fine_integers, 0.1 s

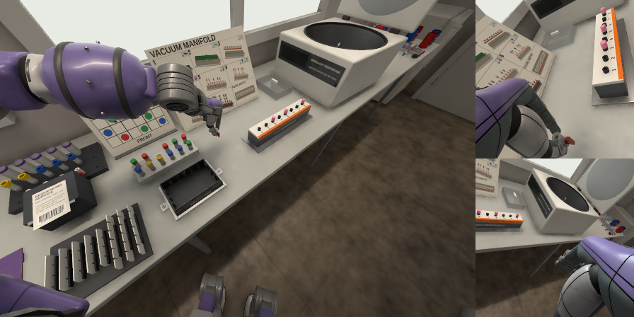R 358 -352 1114, 0 0 -100, 100 0 0, 96, tips 15 -12 123, 21 106 124, 4 106 125, -13 107 122. L 531 165 878, 0 0 -100, -100 10 0, 2, tips 15 -34 125, 16 -59 126, 6 -43 71, -10 -40 63. Base. Head 12 54. Camera 174 15 1244, 57 12 -81, 21 -98 0
35795,-35167,111404,22216,22199,-25,9600,1494,-1207,12305,2111,10568,12423,395,10634,12532,-1254,10671,12162,53128,16470,87845,21068,-23275,-73,211,1504,-3431,12468,1572,-5935,12561,626,-4349,7131,-987,-4037,6264,0,0,0,2079,9483

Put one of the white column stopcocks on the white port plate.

35799,-35183,111407,22221,22206,-7,9600,1492,-1200,12307,2112,10562,12425,393,10631,12533,-1256,10666,12164,56498,10779,87686,21115,-23248,-39,0,1517,-3789,12465,1600,-5691,12490,618,-4335,7154,-989,-4038,6255,8,-7,0,2108,9470
